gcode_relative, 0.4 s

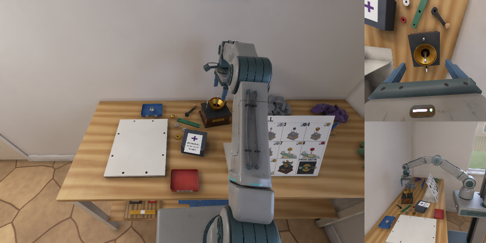R 723 -88 214, 0 1 -100, 99 15 0, 104. Base. Head -3 49. Camera 2 146 800, 66 -3 -75, -5 -100 0

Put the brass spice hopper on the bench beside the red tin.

G91 G1 X0.6 Y-1.1 Z-41.1
